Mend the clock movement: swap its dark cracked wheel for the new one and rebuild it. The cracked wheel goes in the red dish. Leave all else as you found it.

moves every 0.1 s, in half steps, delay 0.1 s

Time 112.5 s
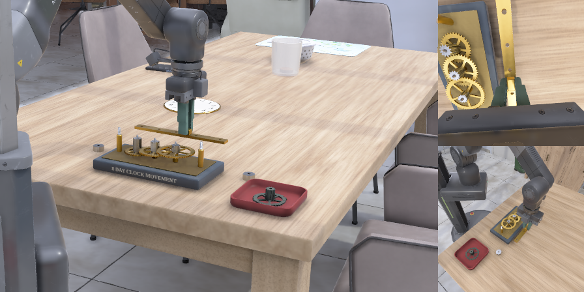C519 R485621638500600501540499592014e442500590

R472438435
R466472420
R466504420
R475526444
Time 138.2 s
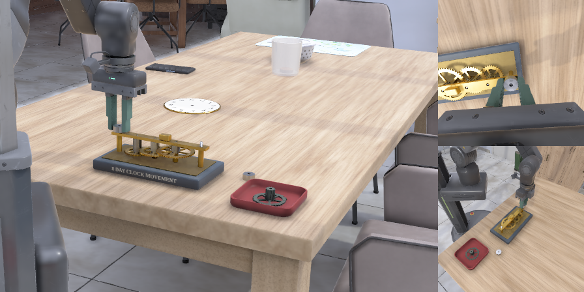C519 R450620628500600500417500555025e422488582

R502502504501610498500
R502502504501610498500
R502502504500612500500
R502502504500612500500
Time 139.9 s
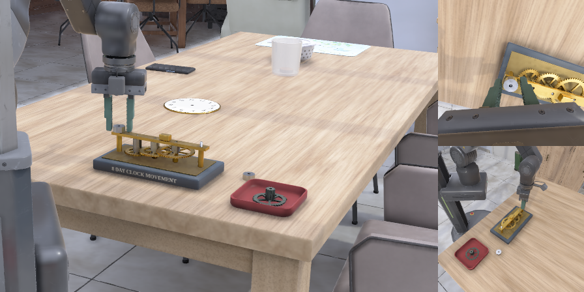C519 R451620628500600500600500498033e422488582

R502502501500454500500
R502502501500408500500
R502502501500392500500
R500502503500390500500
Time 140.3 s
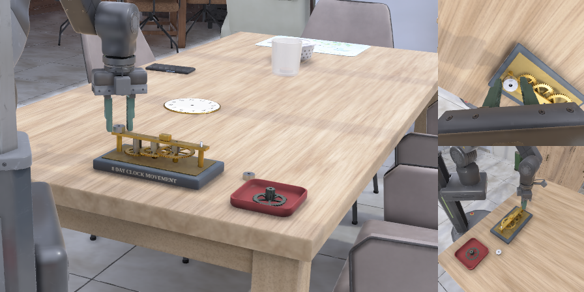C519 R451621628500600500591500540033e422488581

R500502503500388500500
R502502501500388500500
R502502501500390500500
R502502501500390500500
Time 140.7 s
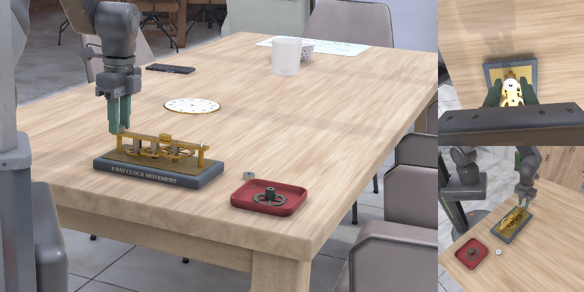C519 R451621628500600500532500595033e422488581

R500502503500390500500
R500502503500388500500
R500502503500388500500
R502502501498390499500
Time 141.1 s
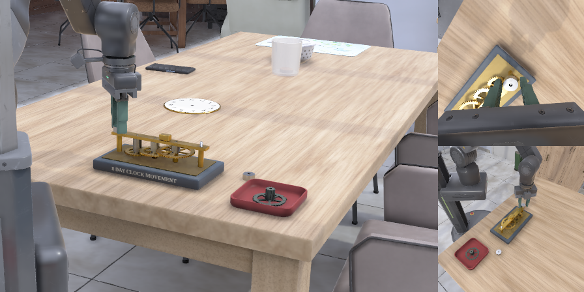C519 R450621628500600501451499587033e422488581

R502502501498390499500
R502502501500388500500
R502502501499388502500
R502502501500390500500
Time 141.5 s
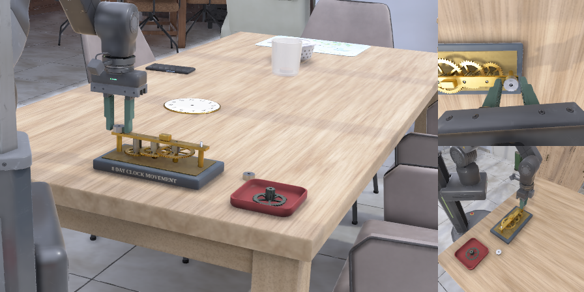C519 R451621628500600500403500523033e422488581

R502502504500390500500
R500502503500390500500
R500502503500390500500
R502502501500388500500
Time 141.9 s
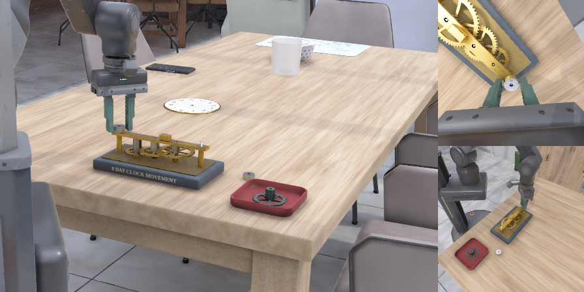C519 R450621628500600500417500444033e422488582

R502502501500388500500
R502502501500390500500
R500502503500390500500
R502502504500388500500
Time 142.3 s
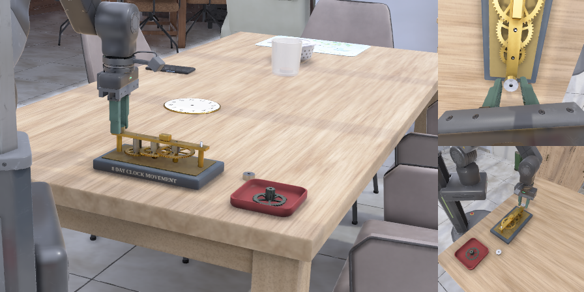C519 R450621628500600500485500401033e422488582

R503502503500388500500
R502502501500390500500
R502502501500390500500
R500502503500396500500
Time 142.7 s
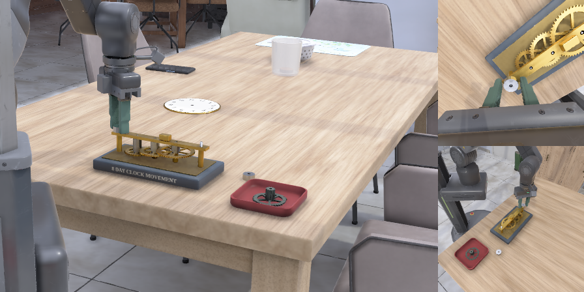C519 R451621628500600500563500422033e422488582

R500502503500436500500
R500502503500478500500
R502500501500496500500
R502500501500500500487
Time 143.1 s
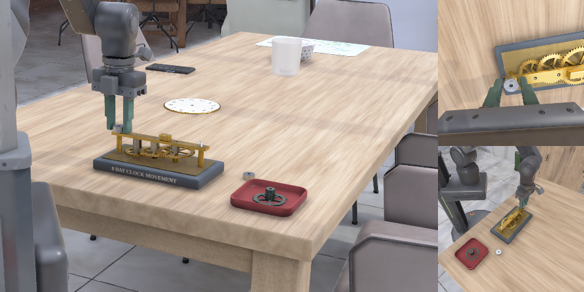C519 R450621628500600500588500453033e422488582

R502502501
hold
hold
hold
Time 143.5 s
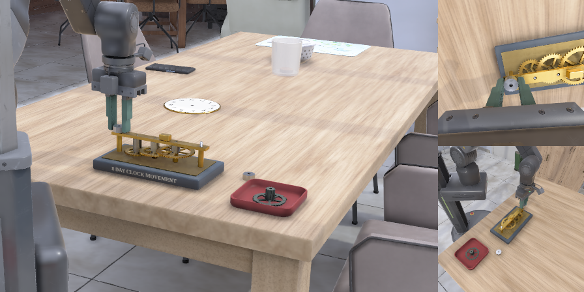C519 R450620628500600500588500453025e422488581

hold
R502502501500508500494
R502502501500546500500
R502502501500586500500
R502502501500606500500
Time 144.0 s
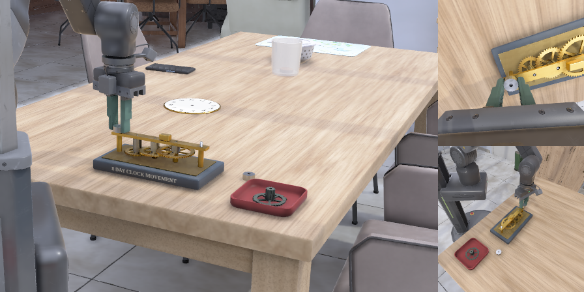C519 R451620628500600500575500433025e422488581

R500502503500610500500
R500502503499612502500
R500502503499612502500
R500502503500610500500
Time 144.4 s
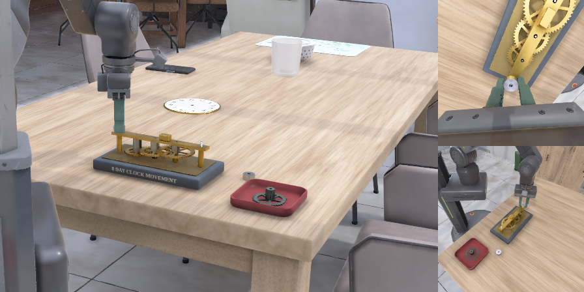C519 R451621628500600500502500400025e422488581

R500502503500610500500
R502502504500612500500
R502502504500612500500
R502502504500610500500
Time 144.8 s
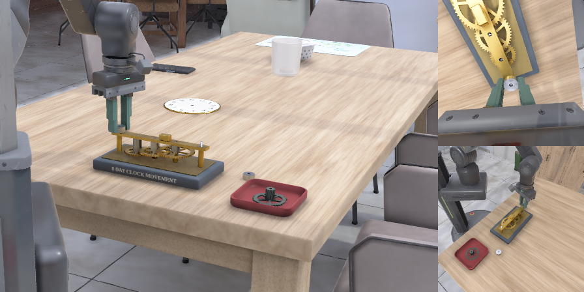C519 R450621628500600500427500431025e422488582

R502502504500610500500
R502502504500612500500
R502502504500612500500
R502502504500610500500
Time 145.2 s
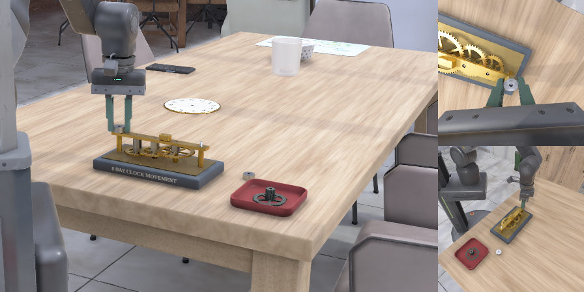C519 R450621628500600500400500507025e422488582

R502502504500610500500
R502502504500612500500
R502502504500612500500
R502502504500610500500
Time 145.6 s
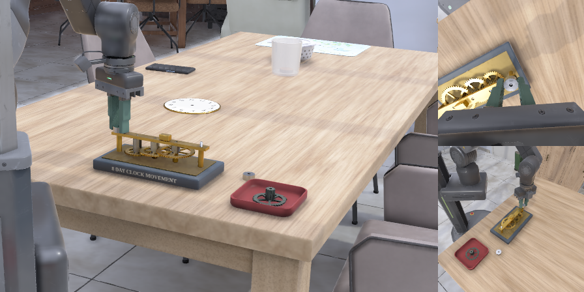C519 R450621628500600500438500578025e422488582

R502502504500610500500
R502502504500612500500
R502502504500612500500
R502502504500610500500
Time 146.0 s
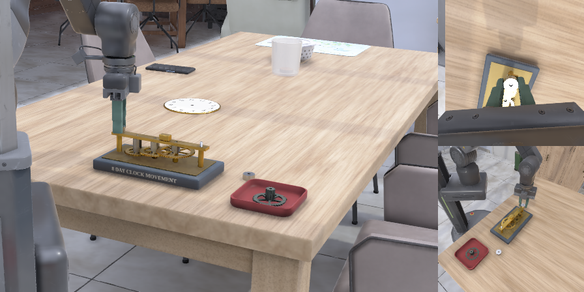C519 R450621628500600500516500599025e422488582

R502502504500610500500
R502502504500612500500
R503502503500612500500
R503502503500610500500
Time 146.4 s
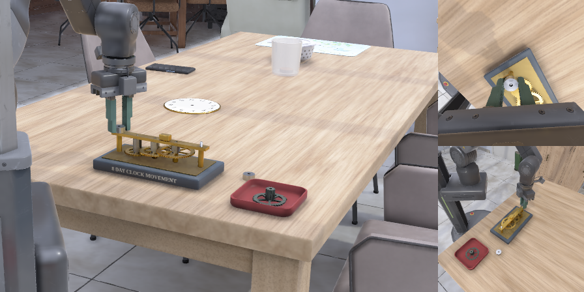C519 R450621628500600500584500555025e422488582

R502502504500604500510
R502502504500566500508
hold
hold
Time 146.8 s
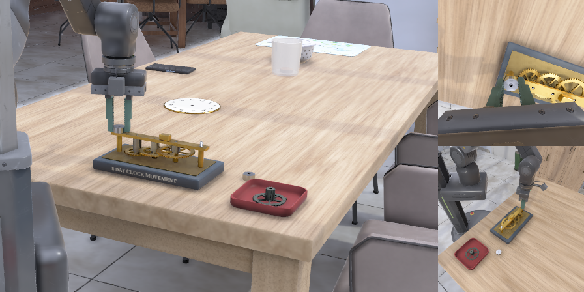C519 R450621628500600500600500498025e422488582

hold
hold
hold
hold
hold
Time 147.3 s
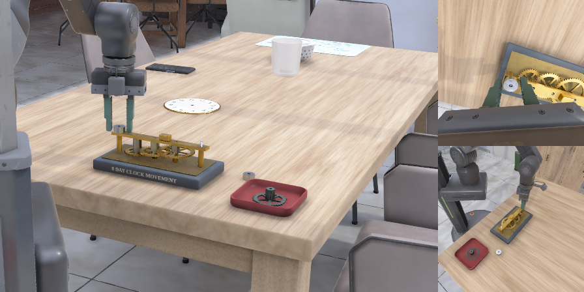C519 R451621628500600501600500498033e422488582

hold
R502502501498454499500
R502502501498408499500
R502502501500392500500
R502502501499390502500
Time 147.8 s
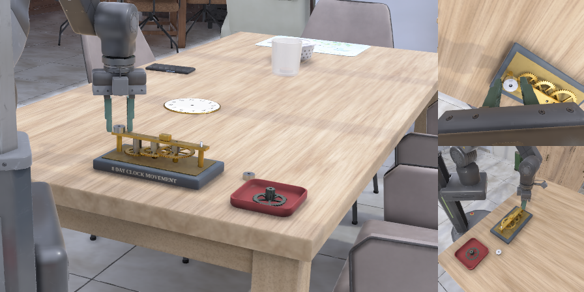C519 R451621628501600500595499531033e422488582

R502502501499390502500
R500502503500390500500
R500502503500390500500
R500502503500390500500
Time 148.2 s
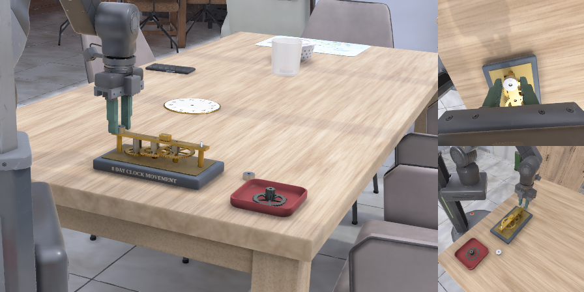C519 R451621628500600500542500591033e422488582

R502502501500390500500
R502502501500390500500
R502502501499390502500
R500502503499398502500
